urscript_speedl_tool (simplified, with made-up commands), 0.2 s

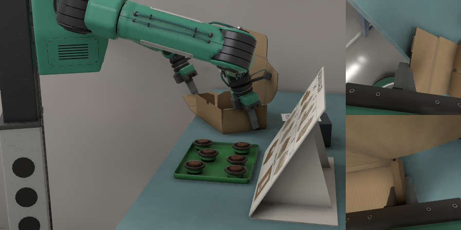R 253 574 1796, 31 94 11, 33 0 -94, 9. L 82 571 2158, 44 88 -20, 31 -36 -88, 0. Base. Camera 1475, -1 29 96, 100 2 0

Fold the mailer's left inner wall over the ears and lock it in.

right: speedl(in_tool([0.000, 0.000, 0.000, 0.00, 0.00, 0.00]), a=5)
right: rq_move(246)
left: speedl(in_tool([0.024, 0.081, -0.061, 0.00, 0.00, 0.00]), a=5)
left: rq_move(255)
set_base([0.000, 0.000, 0.00])
